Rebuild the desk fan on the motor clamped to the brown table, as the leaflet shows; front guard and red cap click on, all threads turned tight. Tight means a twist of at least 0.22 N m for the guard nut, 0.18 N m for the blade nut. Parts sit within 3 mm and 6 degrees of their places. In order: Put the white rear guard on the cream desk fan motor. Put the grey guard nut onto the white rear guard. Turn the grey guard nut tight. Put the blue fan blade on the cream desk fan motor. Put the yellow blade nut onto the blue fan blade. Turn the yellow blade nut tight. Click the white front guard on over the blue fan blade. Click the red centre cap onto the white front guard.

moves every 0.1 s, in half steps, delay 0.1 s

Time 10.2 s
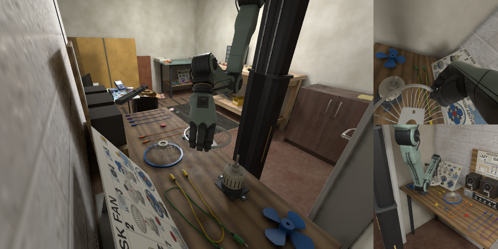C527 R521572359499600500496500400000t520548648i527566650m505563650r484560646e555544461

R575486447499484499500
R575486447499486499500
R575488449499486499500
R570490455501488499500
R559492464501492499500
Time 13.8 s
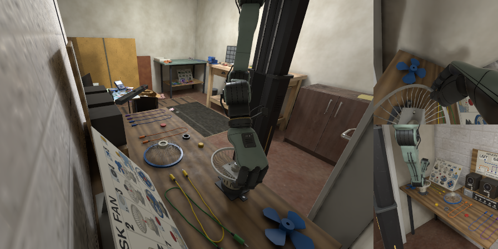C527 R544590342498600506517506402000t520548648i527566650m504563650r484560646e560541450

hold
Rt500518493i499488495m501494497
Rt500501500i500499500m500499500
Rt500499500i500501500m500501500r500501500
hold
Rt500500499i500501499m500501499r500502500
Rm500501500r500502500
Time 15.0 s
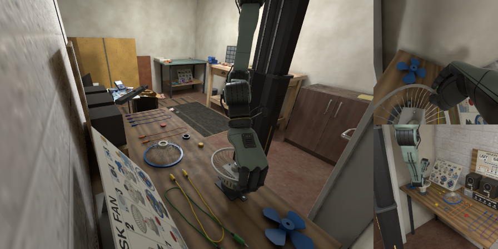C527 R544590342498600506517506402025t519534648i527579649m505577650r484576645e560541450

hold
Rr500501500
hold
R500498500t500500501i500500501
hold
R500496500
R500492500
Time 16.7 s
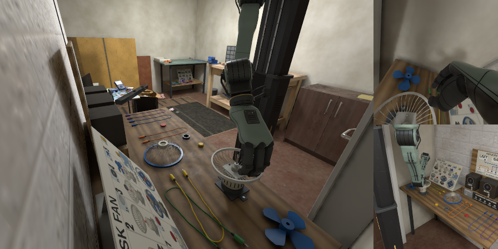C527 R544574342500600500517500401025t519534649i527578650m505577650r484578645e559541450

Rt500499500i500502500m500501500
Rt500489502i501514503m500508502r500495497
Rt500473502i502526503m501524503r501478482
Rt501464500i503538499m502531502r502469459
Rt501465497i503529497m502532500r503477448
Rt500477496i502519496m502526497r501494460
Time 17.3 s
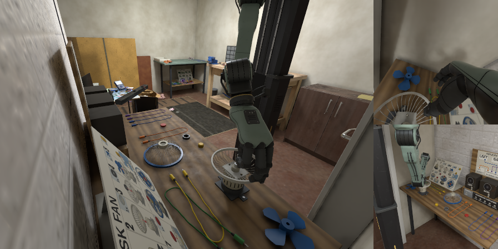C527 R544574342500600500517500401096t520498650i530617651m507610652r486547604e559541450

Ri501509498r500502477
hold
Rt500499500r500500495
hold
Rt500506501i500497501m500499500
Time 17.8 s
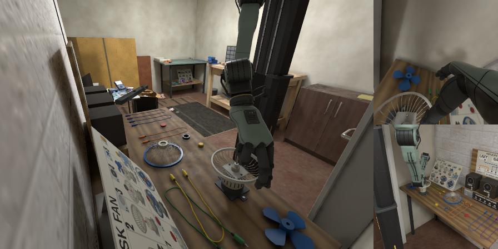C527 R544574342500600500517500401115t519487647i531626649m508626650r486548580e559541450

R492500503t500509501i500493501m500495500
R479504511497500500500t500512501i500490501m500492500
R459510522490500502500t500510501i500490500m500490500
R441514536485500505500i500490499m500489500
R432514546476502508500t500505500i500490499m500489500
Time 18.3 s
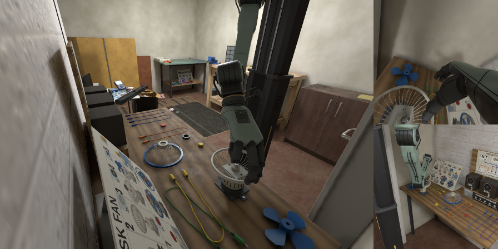C527 R534576347497600491517491402090t519502651i531609650m508612650r486548580e558543456

R428518553471502511500i500490500m500489500
R427522560474500511500t500501498i500490500m500489500
R428522565479500511500t500504499i500490500m500489500
R428522567489502509500t500508500i500495500m500489500
R431522570499502507500t500510500i500495500m500495500
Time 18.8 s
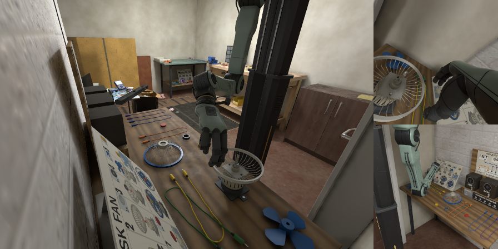C527 R515581362489596472517475405070t519507648i531596650m508596650r486548580e561548475

R437522575503502506500t500511500i500496500m500496500
R442522579505502507500t500501500i500499500m500499500
R448522582505502507500t501512499i500493499m500492498r500500498
R454522587504502504500t500501500i500499500m500499500r501500500
R459522590504502504500t500504500r500500501
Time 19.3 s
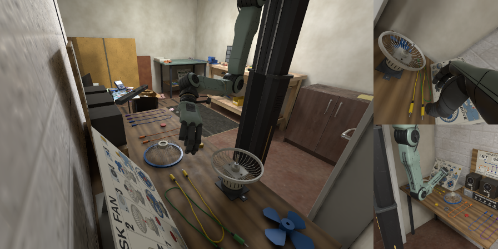C527 R498587387483595475517477404052t520520648i531590649m508590649r487548579e563550483

R465522592506502505500
R472522593507502504500
R479522595507502504500t500501500
R487522596506502505500
R492522598506502503500
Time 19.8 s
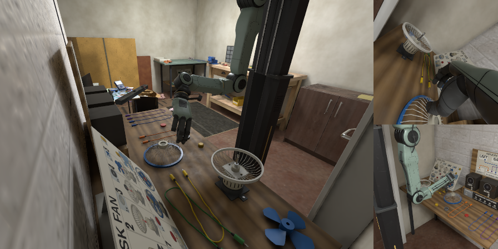C527 R492593411479595478517481403053t520520649i531592650m508592650r486548580e571550491

R499522599510502501500
R506522597511502499500
R513522596514502494500
R519522592516502488500
R523520585516502488500
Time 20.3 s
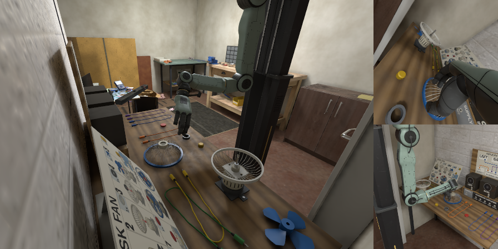C527 R494598438482597486514489402053t520520649i531592650m508592650r486548580e579550493

R525518577514500488500
R523514555508500491500
R516508536
R508504518504500498500
R503502506
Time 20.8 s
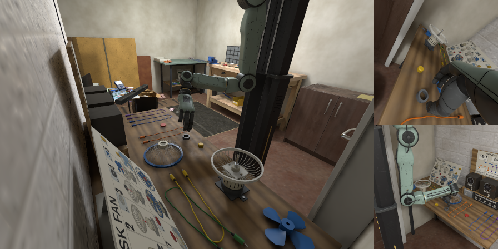C527 R500602452487599492514494401053t520520649i531592650m508592650r486548580e583550492

hold
hold
R500506497503500497500
R500516494504500493500
R500530492507500490500
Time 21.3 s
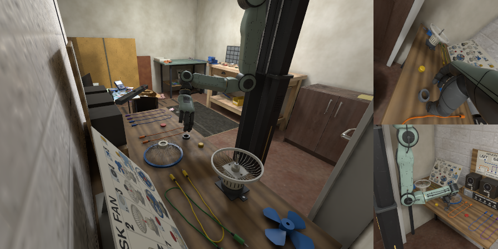C527 R500604451491599495514496401053t520520649i531592650m508592650r486548580e582550492

R501540490508500485500
R500542492506500487500
R500538494505500491500
R500528497504500496500
R500520500t500501500i500499500m500499500
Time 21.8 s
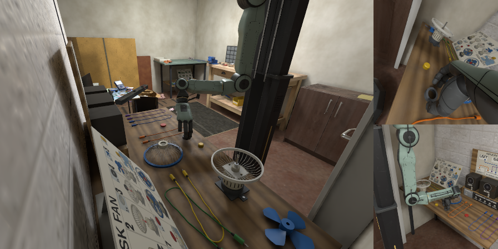C527 R500614450500600500513500401053t520520649i531592650m508592650r486548580e576550492

R500512500t500505500i500495500m500495500
R500506500
Rt500504500i500496500m500495500
Rt500504500i500496500m500495500
Ri500496500m500495500
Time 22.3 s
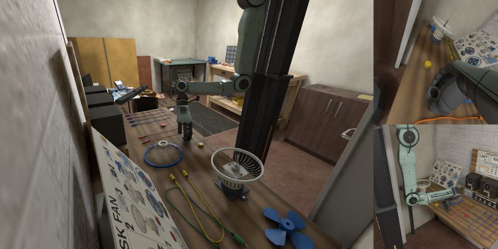C527 R500616450500600500513500401040t520526649i531585650m508584650r486548580e576550492

Rt500504500i500496500m500495500
Rt500499500i500496500m500499500
Ri500499500m500501500
Rt500506499i500499500m500497499r500500499
Rt501513498i499497499m500495498r500500496
Rt500510499m500496499
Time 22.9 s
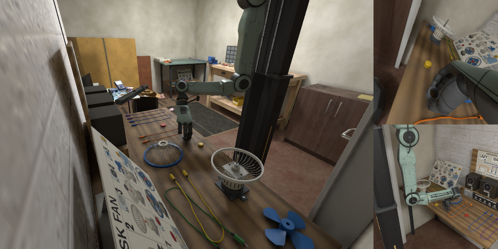C527 R500616450500600500513500401036t520528649i531583650m508582650r486548579e576550492

Rt500509498m500495499r500500496
Rt500509498i500495499r500500497
Rr500500497
Rm500495498r500501497
Rt501510498r500501497
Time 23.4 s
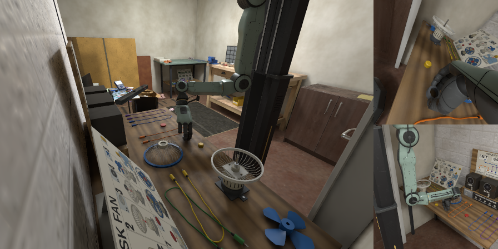C527 R500616450500600500513500401035t520528648i531583650m508582650r486548573e576550492

R500494500
R501486499r500501497
R505472491499496501500
R510460480497492503500
R522452461491488510500r500501498
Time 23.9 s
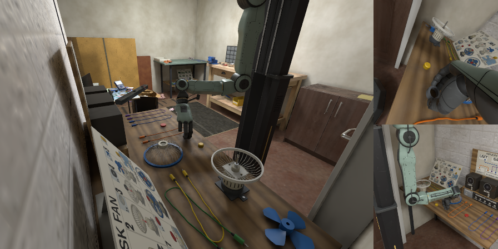C527 R501611448499600500515500401035t520528648i531583650m508582650r486550569e577550492

R532448443485486519500t501511498i499495499m500494498
R536450439483484522500t501512498r500501499
R538452440481482521500t501513497i499494499m500493498
R538452434481480515500t501514497
R537452429485478511500
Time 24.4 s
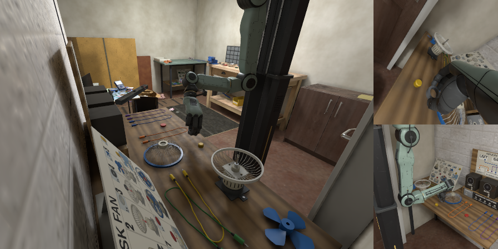C527 R511596430482597483533490406035t520529648i531583650m508582650r486551567e586549497

R537452423490476505500i499493498
R537450420497474500500
R537450420499472499500
R538452419499472499500
R538456419499474499500
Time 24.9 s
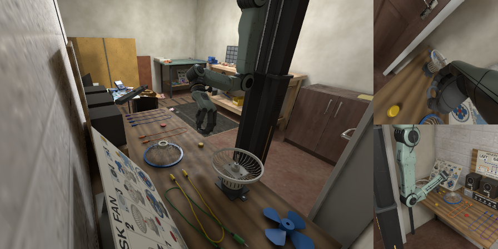C527 R520584411484596477553489416035t520529648i531582650m508582650r486551568e576550494

R538456419499474499500
R540458417500472500500
R539460414500472500500
R538464413506474497500
R538470413514476494500
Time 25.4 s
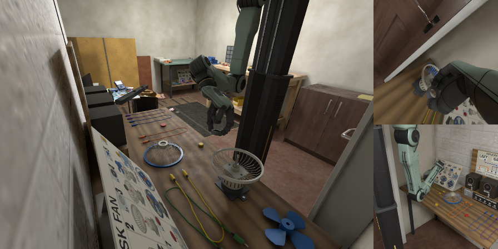C527 R532572388489596475572490432035t520529648i531582650m508582650r486551568e562549479

R535478416521480492500
R533486422525482490500
R532508426525482493500
R531530433522482493500
R520554456514484496500
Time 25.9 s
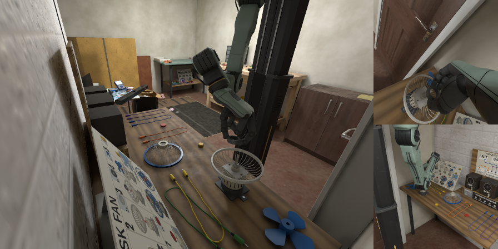C527 R542571367499600496584499445035t520529648i531582649m508582650r486551568e552540451

R508572483504488498500
R501568499499492499500
R497550503497494500500
R499530501
R500518500
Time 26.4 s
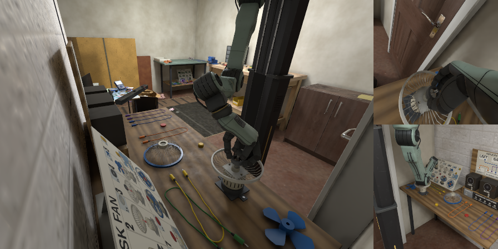C527 R543587363500600501589500454035t520529648i531582649m508582650r486551568e552539449

R500510500
hold
hold
R500502503
R500506503
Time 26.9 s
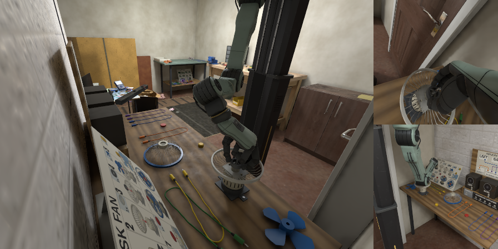C527 R544588363500600500589500454035t520529648i531582649m508582650r486551568e552539450

R500510503
R500514503
R499512501
R500508500500502500500
R500506500500514500500
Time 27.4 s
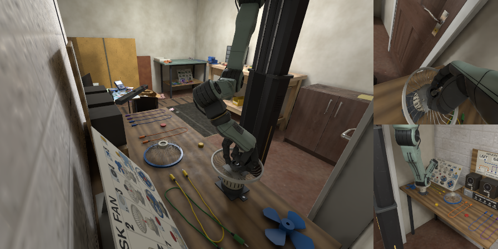C527 R544591364500600500589500453035t520529648i531583650m508582650r486551568e552539450

R499502501500528500500
R500500503500552500500
R500500503500572500500
R500500503499578501500
R500500503499574501500
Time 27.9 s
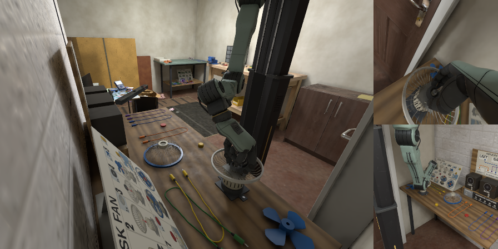C527 R544591364500600500553500415035t519529648i531583649m508582650r486551568e559546464

R500500503499570501500
R500500503499568501500
R499500501500564500500
R499500501500560500500
R500500503499558501500
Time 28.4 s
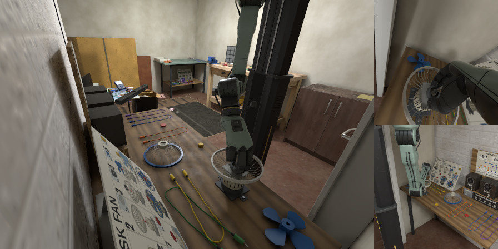C527 R544592364501600500493500400035t520529648i531583649m508582650r486551568e567549475

R501500501499558501500
R501500501500558500500
R501500501500558500500
R500500500501560501500
R500500500501562501500
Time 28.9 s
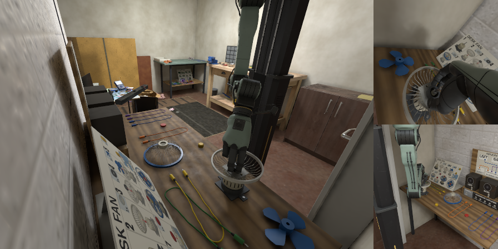C527 R544592364501600500446500416035t520529648i531583649m508582650r486551568e570549475

R500500500500562500500
R500498500500564500500
R500500500501568501500
R500500500501566501500
R500498500500552500500
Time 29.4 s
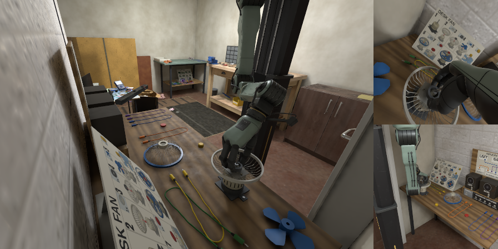C527 R544592364500600499405500469035t520529648i531583649m508582650r486551568e572546463

R500498500500534500500
hold
hold
Rt502512498i499494499
R500498500501494499500t501505499i500497499m500497499
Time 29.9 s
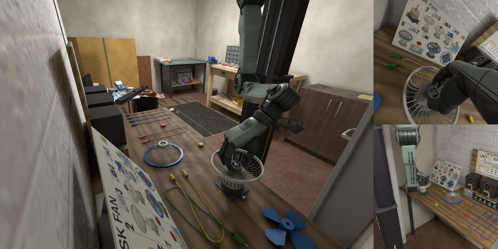C527 R544592364500600499401500483035t520529648i531583650m508582650r486551568e573545459

R500500500501486499500t499500500i500501500m500501500
R501500499500474500500t499500500
R501500501500454500500t499500500i500501500m500501500
R501502501500436500500t500499500i500501500m500501500
R500502500497432500500t500498500i500502500m500502500
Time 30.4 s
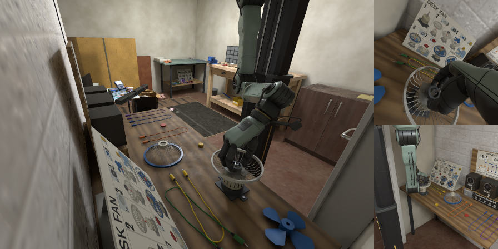C527 R544592364500600501413500451039t520527649i531585650m508585650r486551568e572547467

R499500501497434500500t500496500i500503500m500503500
R499500501500438500500i500502500
R499500501499440499500t500499500m500502500r500499504
R500500500499442499500r500499506
R499500501499442499500i500501500r500499506
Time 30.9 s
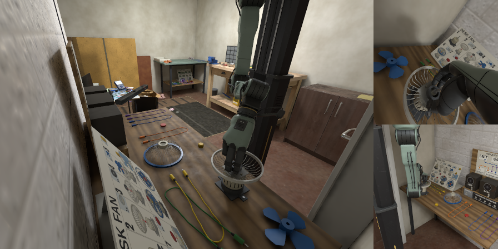C527 R544592364500600500452500413045t520524649i531587650m508588650r486551570e569549476

R499500501499442499500r500499506
R499500501500444500500r500499506
R499500501500442500500r500499505
R500500500499442499500
R499500499500440497500
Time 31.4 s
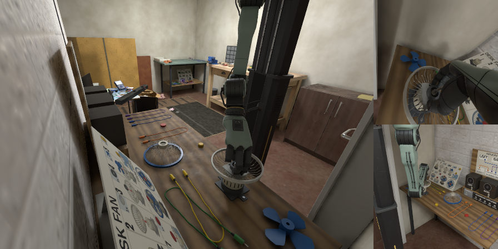C527 R544592364499600499511499401045t520524649i531588650m508588650r486549579e566549473

R497500500501434499500
R497500500500432500500
R499500499501428499500
R499500499503422500500
R499500499503426500500t500502500i500498500m500497500
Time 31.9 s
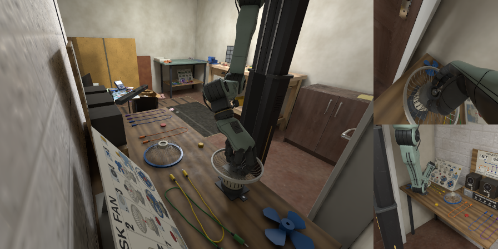C527 R543592364499600499571500430045t520524649i531588650m508588650r486549580e556544459

R500500500501444499500t500505500i500496500m500495500
R500498500501470499500m500495500
R500498503503500500500t500504500i500496500m500495500
R501500501501528501500t499499500i500496500m500500499
R501500501500556500500t500503499i499499500m500497499
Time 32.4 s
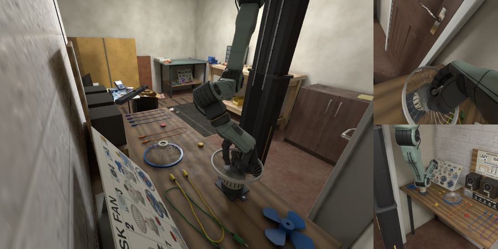C527 R544592364500600500582500443038t519527649i531584650m508584650r486549580e554541454

R500500503500576500500t501509498i499498499m500495498r500500498
R500500503500578500500t502515497i499496499m500493498r500500496
R501500501499572501500i499494499m500492498
R500500500499570501500i499493499r500500497
R500498500499566501500r500500497
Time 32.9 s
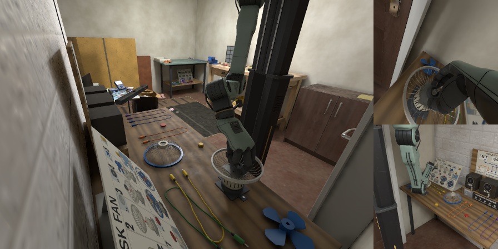C527 R544592364500600500526500403035t520530648i531584650m508583650r486549576e563548470

R501498501499562501500r500500497
R501500501499558501500t501513497r500501497
R500500500500558500500r500501497
R500498500500558500500
R501498501499558501500r500501497
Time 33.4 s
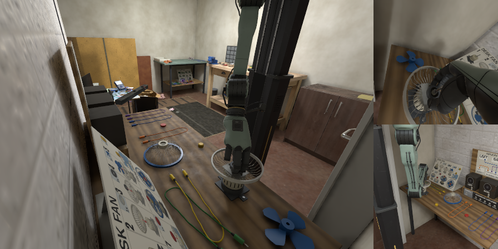C527 R544592364501600500474500403035t520530648i531583650m508583650r486550571e569549476

R500500500499558501500
R500498500500558500500
R501498499500560500500r500501498
R501500499501562501500
R501498499503566500500
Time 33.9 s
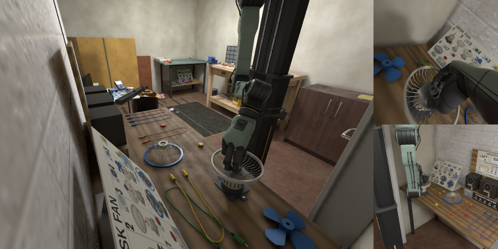C527 R544592364500600499422500437035t520529648i531583650m508583650r486551567e571548472

R501498499501570499500
R500498500500564500500t501507499i499497499m500496499
R500498500501548501500t500501500i500499500m500499500
R500498500501530501500t500499500i500501500m500501500
hold
